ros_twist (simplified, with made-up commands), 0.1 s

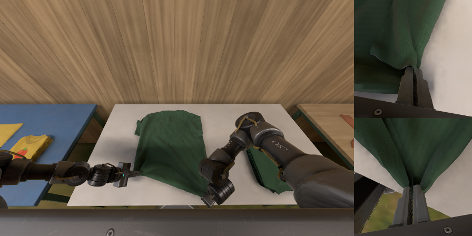R 211 -159 46, 0 1 -100, 67 -74 0, 4. L 320 232 27, 24 -52 -82, -94 7 -32, 3. Base. Head 0 50. Camera 128 2 757, 64 0 -77, 0 -100 0

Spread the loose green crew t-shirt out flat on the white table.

right_twist: {linear: {x: -0.063, y: -0.008, z: -0.061}, angular: {x: 0.05, y: 0.09, z: -0.09}}
right_gripper: {position: 0.000}
left_twist: {linear: {x: 0.000, y: 0.000, z: 0.000}, angular: {x: 0.00, y: 0.00, z: 0.00}}
left_gripper: {position: 0.000}
cmd_vel: {linear: {x: 0.000, y: 0.000}, angular: {z: 0.00}}
head: {pan: 0.00, tilt: 0.00}
